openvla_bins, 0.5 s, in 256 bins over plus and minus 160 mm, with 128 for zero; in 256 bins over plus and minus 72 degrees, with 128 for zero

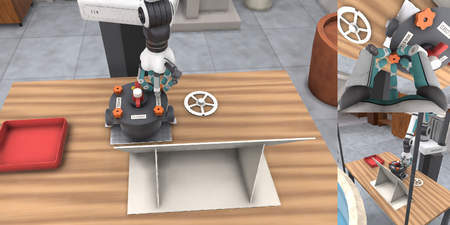R -33 -87 855, 0 65 76, -94 -26 22, 34, tips 0 -24 147, 24 -8 146, 15 21 146, -15 20 147, -24 -8 146. Camera 724, 1 -65 -76

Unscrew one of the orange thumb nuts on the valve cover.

127 128 129 128 135 137 16 128 134 126 121 131 125 124 122 125 132 122 125 135 130 125
